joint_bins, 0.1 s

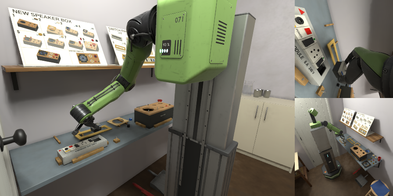R joints -29 45 103 -114 77, 119 -512 893, -71 -12 -69, 11 -99 6, 25, tips 15 19 124, 15 73 125, 6 45 62, -10 43 56. Torso joints 830. Base. Camera 466 257 1271, -68 -69 -25, -72 70 3

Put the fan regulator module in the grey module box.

128 128 128 128 128 26 128 128 128 128 128 128 128 128 128 128 128 128 128 128 128 128
